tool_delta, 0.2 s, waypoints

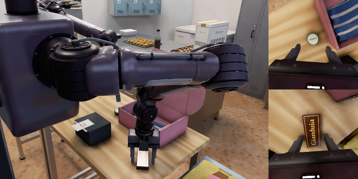R 47 584 657, 1 100 0, 100 0 -5, 64. L -73 495 1012, 14 99 3, 23 0 -97, 76. Base. Camera 603, 1 41 91, 100 -3 0

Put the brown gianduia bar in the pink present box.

R500500499500500500478 L500500500499501501500 B500500500
